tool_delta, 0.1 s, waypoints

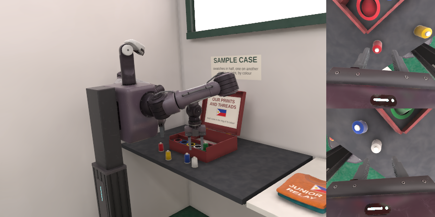R 140 534 1411, 0 100 0, 100 0 -7, 52. L -44 532 1692, 3 100 0, -13 0 -99, 52. Base. Camera 653, -2 21 98, 100 8 0

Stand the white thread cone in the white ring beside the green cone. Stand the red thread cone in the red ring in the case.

R509489540501500506500 L478493549500497500500 B500500500
